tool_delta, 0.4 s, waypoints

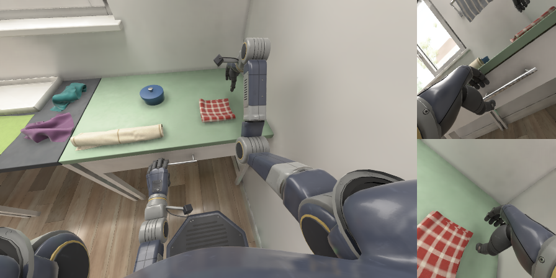R 100 374 584, -2 99 13, -15 -13 98, 60, tips 15 9 124, 21 84 125, 4 84 125, -13 84 122, -27 87 109. L -179 561 241, -10 71 70, 11 71 -70, 42, tips 15 -19 124, 21 -76 125, 4 -76 125, -13 -78 122, -27 -80 110. Base. Head -9 54. Camera 1298, 0 81 58, 100 0 0

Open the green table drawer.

R494497497499500500501t500500500i500500500m500500500r500500500l500500500 L516514512506500500502t500502500i500500500m500500500r500500500l500499500 E500500
